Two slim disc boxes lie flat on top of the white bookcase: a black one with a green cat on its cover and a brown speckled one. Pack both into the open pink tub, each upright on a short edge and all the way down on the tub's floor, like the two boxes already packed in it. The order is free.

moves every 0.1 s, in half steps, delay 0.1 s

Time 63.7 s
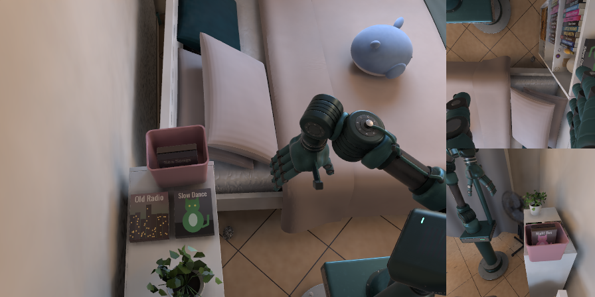C559 R551737375500600500400500492126t500424645i535574647m512574647r488574647l465574647

hold
Ri500503499l500503499
Ri500511495l500511495
Ri500517491l500517491
Ri500521487l500521487
Ri500517489l500517489
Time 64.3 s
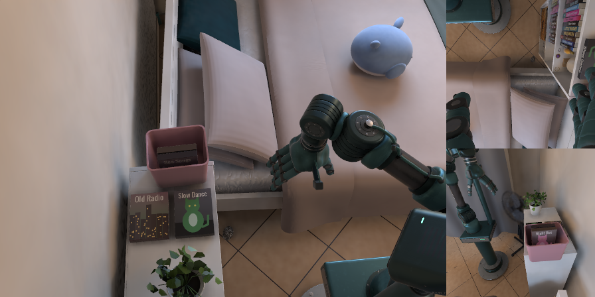C559 R551737375500600500400500493126t500424645i535583643m512574647r488574647l465583643

Ri500512492l500512492
Ri500508494l500508494
hold
hold
R496502503500504500500t500504500m500496500r500496500
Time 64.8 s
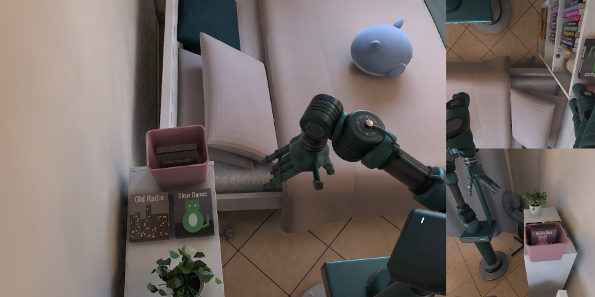C559 R551737375500600500400500493126t500424644i535602630m512574647r488574647l465602630

R491506504501508503500t500507500m500493500r500493500
R480512508502516505500t500510500m500490500r500490500
R471516512504526509500t500511500m500490500r500490500
R459520517504532509500t500510499m500490499r500490499
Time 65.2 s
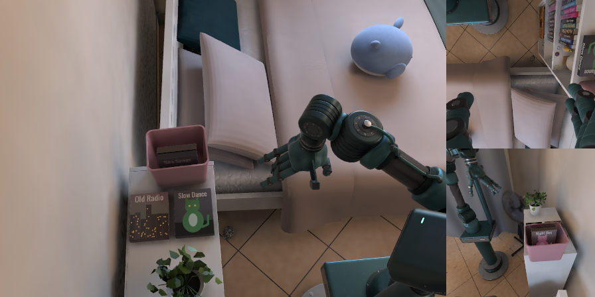C559 R549738376498600501400498498118t500430645i535603629m512566647r488566647l465603629

R456522520505536512500t500508499m500490499r500490499
R453522521504538513500t500506500m500489500r500489500
R456520520504538513500t500506499m500489500r500489500
R451522520502538513500t500507499m500489500r500489500
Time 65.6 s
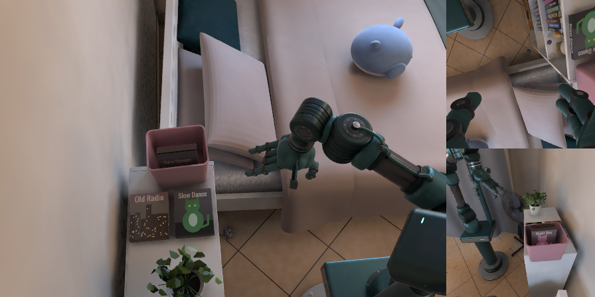C559 R541742380492600505403491521096t500439645i535603629m512554646r488554646l465603629

R451520520502536514500t500508499m500495500r500495500
R445520519501536516500t500509500m500496500r500496500
R440520516499534520500t500510500
R424524508496532521500t500501500m500496500r500496500
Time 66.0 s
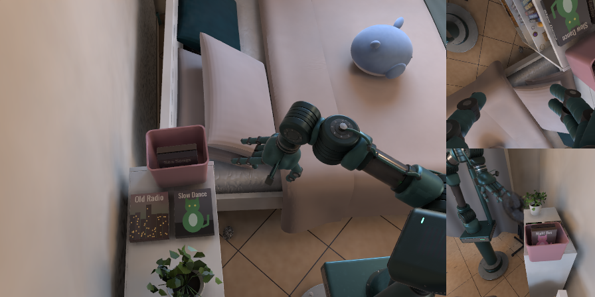C559 R531746384484598509412482545080t500446644i535603629m512545646r488545646l465603629

R412524500494528524500t500509500i500497502m500490499r500490499l500497502
R401526487492524525500t500501500i500500499m500499500r500499500l500500499
R397524478488522528500t500504500i500501499m500502500r500502500l500501499
R396524471482520527500t500503500
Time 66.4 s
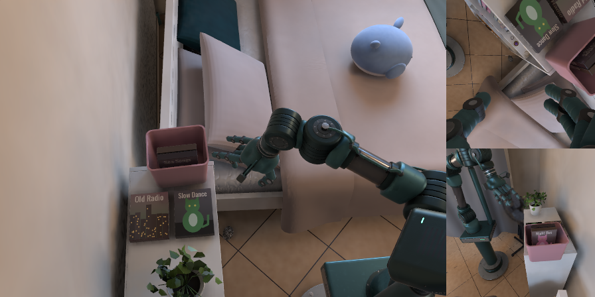C559 R514750384472596510426472562068t500452645i535600631m512538646r488538646l465600631

R399522465477520526500
R400520462474520525500
R407518458472518524500
R414518462472518519500
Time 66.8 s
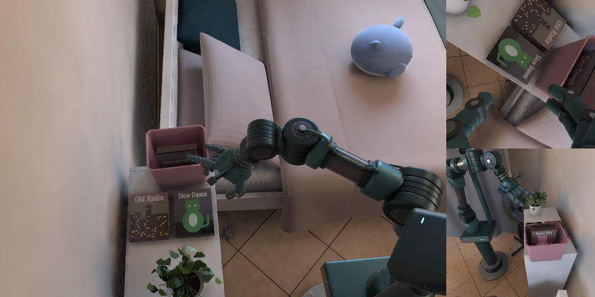C559 R494755377457590502441471575070t500454645i535603629m512542646r488542646l465603629

R419518465468520517500
R427518471469522513500
R432518478469524511500
R438518486470526509500
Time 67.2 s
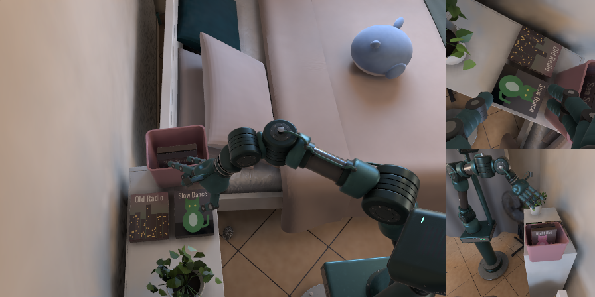C559 R478758370447585491455482587069t500455645i535603629m512542646r488542646l465603629

R443518493473526509500
R454516498477522506500
R469512500485516503500
R484506501
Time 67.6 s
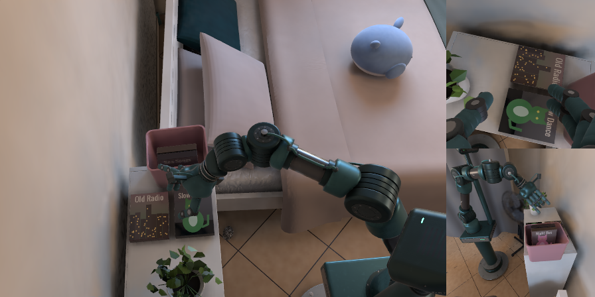C559 R466761368441580485471497596069t500455645i535603629m512542646r488542646l465603629

R494502499497504501500
R497500501
hold
hold
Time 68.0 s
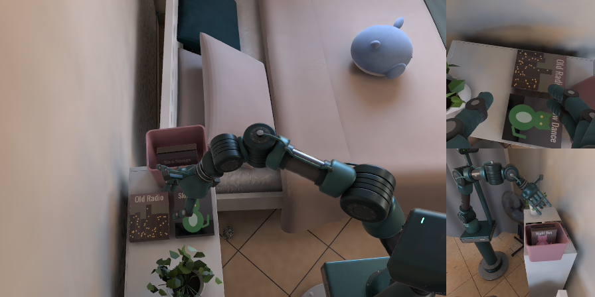C559 R464762368440579485475500597069t500455645i535603629m512542646r488542646l465603629

R497512501
R493530501501502498500
R487556504503504495500
R481576506506506492500
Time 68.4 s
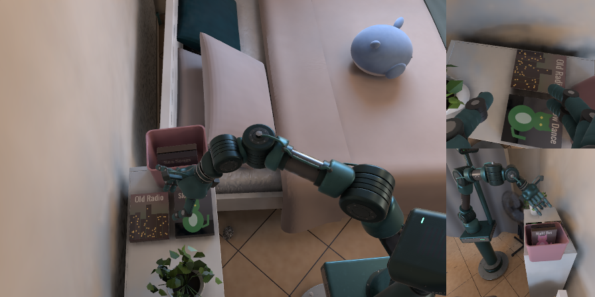C559 R463765368441579485476500597069t500455645i535603629m512542646r488542646l465603629

R478592509508508493500
R478596507508508493500
R479594510508508493500
R480590512508508493500
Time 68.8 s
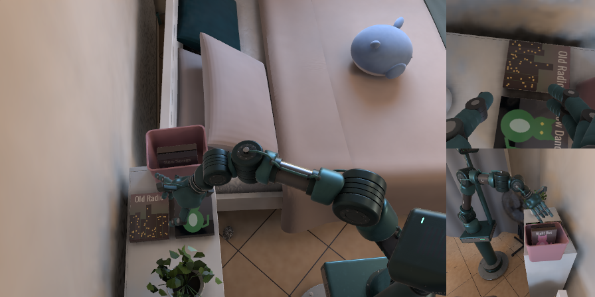C559 R459781370444582491480497598069t500455645i535603629m512542646r488542646l465603629

R486568511507506495500
R491546509506504497500
R495522504
hold
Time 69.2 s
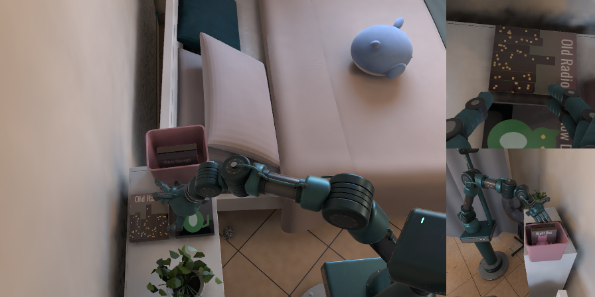C559 R456795372447585497484493598069t500455645i535603629m512542646r488542646l465603629

R499500502500502500500
hold
hold
R500508500
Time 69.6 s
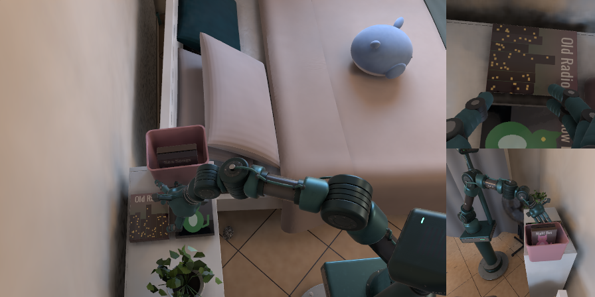C559 R456796372447585498485493599069t500455645i535603629m512542646r488542646l465603629

R500516500
R501530498
R501538498
R504540500
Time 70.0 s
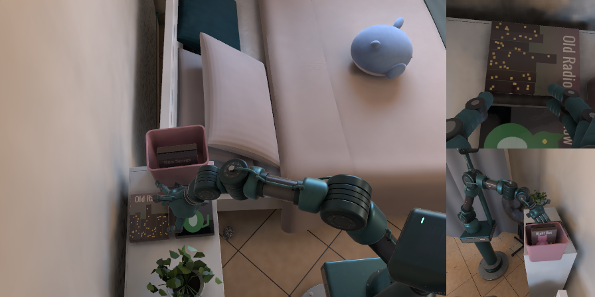C559 R456799372447585498485493599069t500455645i535603629m512542646r488542646l465603629

R510532503500502500500
R516520504500504500500
R523512503500506500500
R532508503500508500500
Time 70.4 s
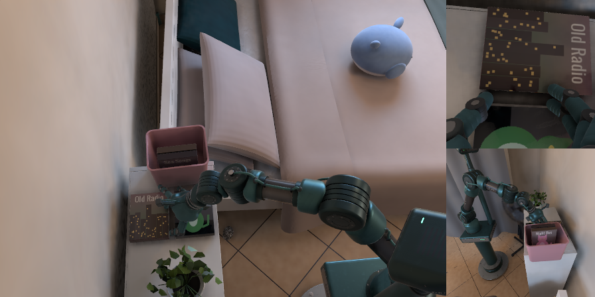C559 R457805372447585498485493599069t500455645i535603629m512542646r488542646l465603629

R538504504500510500500r500501500
R540502505500510500500
R538500504500510500500
R532498503r500501501l500499501
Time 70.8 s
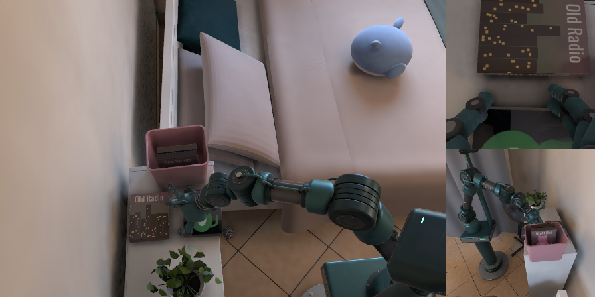C559 R464806373447585502492492599070t500455645i535603629m512542646r488543646l465603628

R521492502498506499500
R512478502
R511466497496504500500
R523458494487508502500r500499500
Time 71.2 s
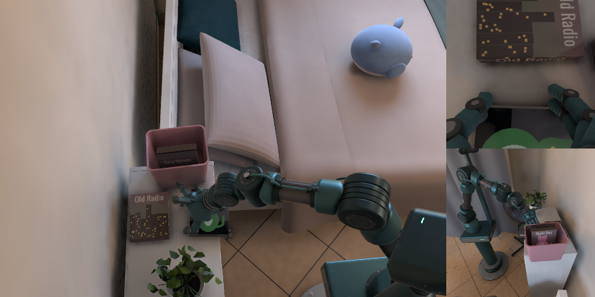C559 R469805374447585504496493600070t500455645i535603629m512542646r488544647l465603629

R542456493478512504500
R559462495470516505500
R568468499467518503500
R571474506464520504500
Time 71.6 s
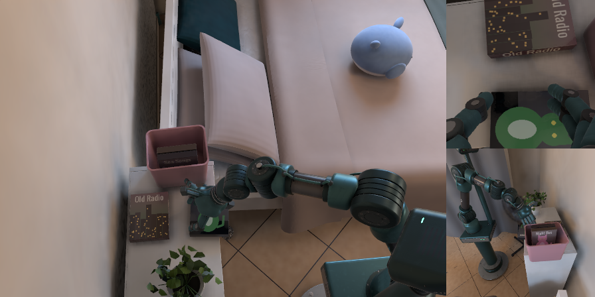C559 R476797373445584497503505600070t500455645i535603629m512542646r488543647l465602629

R570478512464520504500
R565484518463520506500
R562490523463518506500
R558500528463518506500
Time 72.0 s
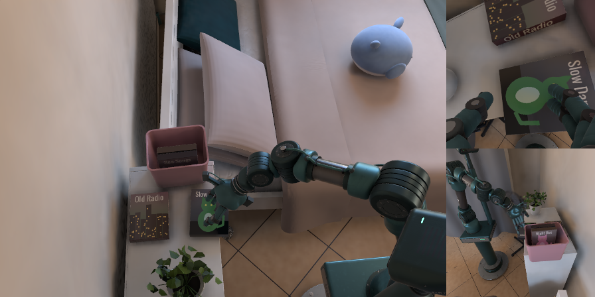C559 R490792374441580486516529594070t500455645i535603629m512542646r488543647l465602629

R554506530463516506500
R549512532462516507500
R545516535462516507500
R539520534464516508500
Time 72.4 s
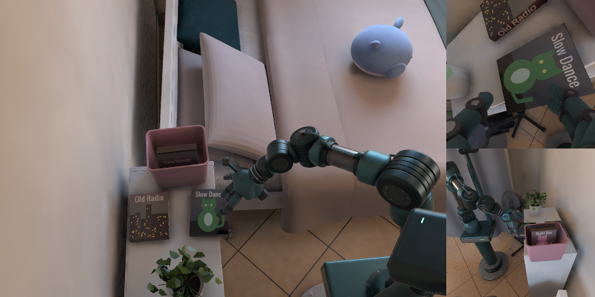C559 R501793380436572474525552582070t500455645i535603629m512542646r488543647l465602629

R536522535464516508500
R532526534462516507500
R527530534462516507500
R518534534464514508500
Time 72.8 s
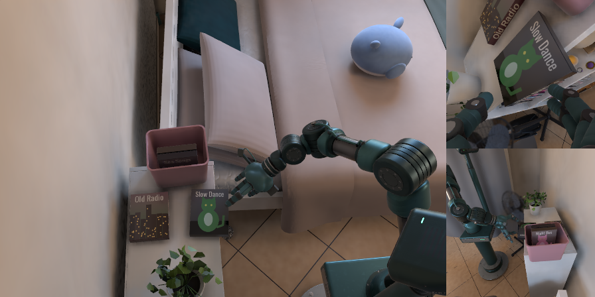C559 R508796386428560465530572563070t500455645i535603629m512542646r488543647l465602629

R511536535463514510500
R503538533463514510500
R499540533463516510500
R495540531463514510500
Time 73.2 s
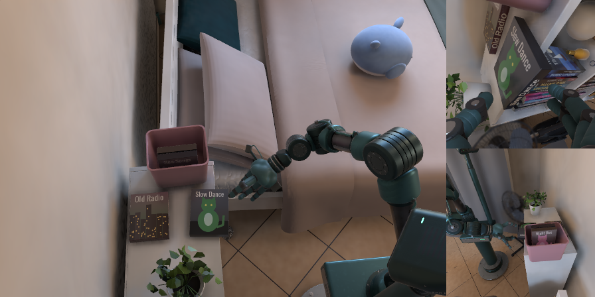C559 R510802392422548460530585543070t500455645i535603629m512542646r488543647l465602629

R493538530466512509500
R494530524473510509500
R495518513484506505500
R498510508492504503500
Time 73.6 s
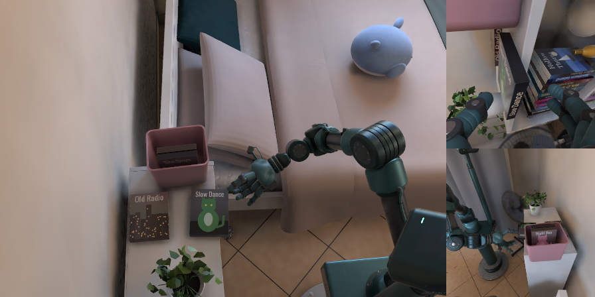C559 R509810399415532457527595517070t500455645i535603629m512542646r488543647l465602629

hold
hold
hold
R497500496t500503500m500496501r500497500
R493500496t500505500m500495501r500495500
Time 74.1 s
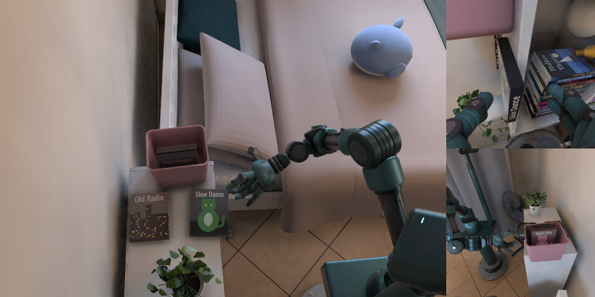C559 R509811400414529458526596513070t500455645i535603629m512542646r488543647l465602629

R486500493m500495500
R481502493t500505500m500495500r500495500
R478502491t500505500m500495500r500495500
R478500491t500505500m500495500r500495500
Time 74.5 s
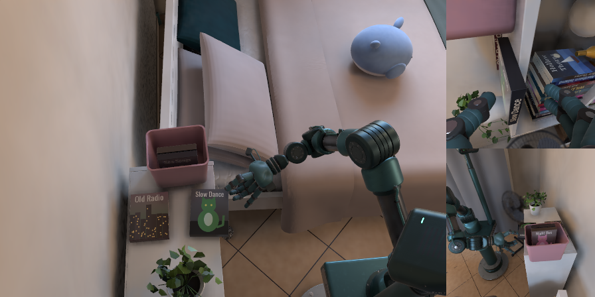C559 R506811398414530458526596513061t500458645i535603629m512537647r488539647l465602629

R478500491t500505500m500495500r500495500
R478500491t500505500m500494500r500494500
R476500490t500505500m500495500r500494500
R478500491t500505500m500494500r500494500
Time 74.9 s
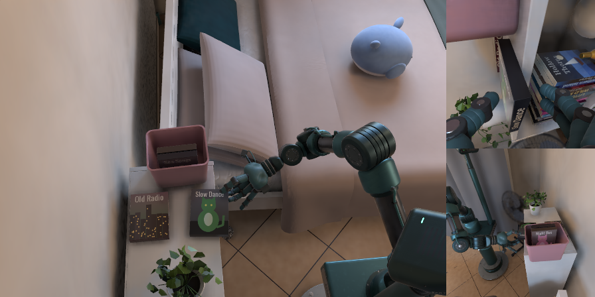C559 R502811397414530458527596513051t500463645i535603629m512531647r488533647l465602629

R480502492t500505500m500494500r500494500
R484502492t500505500m500494500r500493500
R489500494t500506500m500494500r500494500
Rt500506500m500494500r500494500
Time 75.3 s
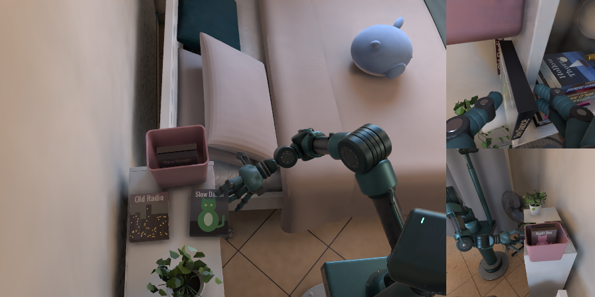C559 R498811395414530458526596513039t500467645i535603629m512525647r488526647l465602629

Rt500506500m500494500r500493500
R500500500t500506500m500494500r500493500
Rt500506500m500494500r500493500
Rt500506500m500494500r500493500
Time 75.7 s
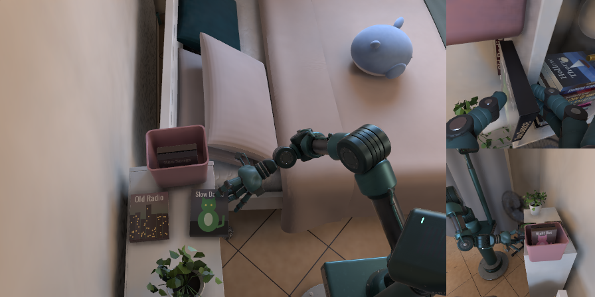C559 R497811395414530458526596513026t500473645i535603629m512518647r488518647l465602629

Rt500506499m500499499r500498499
Rt500502499m500498499r500497499
Rt500509497i500497503m500492497r500491496l500499501
Rt500517493i500494505m500484494r500483493l500496504
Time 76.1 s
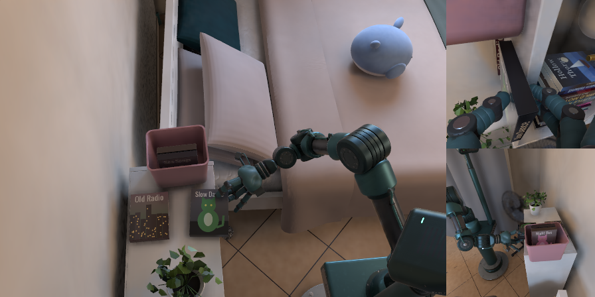C559 R497811395414530458526596513020t500477645i535603629m512516647r488516647l465602629

Rt500523490i500494505m500480491r500479491l500494505
Ri500494505m500482492r500481492l500493506
Ri500494505l500494505
R500496500i500494505l500494505
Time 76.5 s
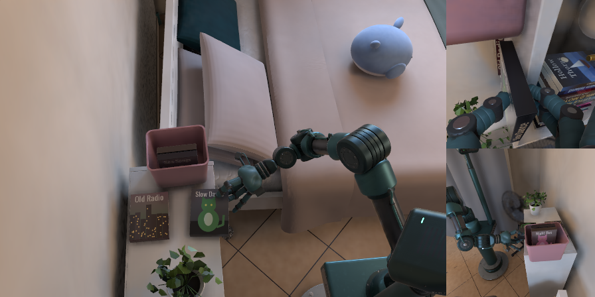C559 R497811395414529458526596513016t500478644i535596634m512513646r488513647l465597634

R502488501i500493505l500494504
R502474501
R504460502502500501500l500496502
R502442501508498502500i500498501l500495503
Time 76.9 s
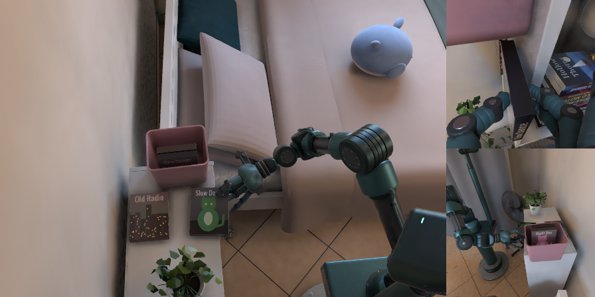C559 R498808395414530458526596513016t500478644i535589640m512513646r488513647l465590639

R499426497514494503500i500498501l500494504
R491410495525492504500i500497502l500494503
R488404494531490505500i500496502m500483493l500496502
R484398496537490506500
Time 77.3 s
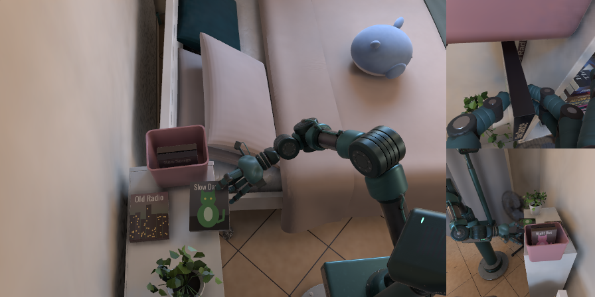C559 R497793394415533458524594526016t500478644i535587641m512513646r488513647l465583643

R483398502539492507500i500498501l500497501
R482398509539494507500i500498501
R481400515539494507500i500497501l500497501
R480402521539494507500
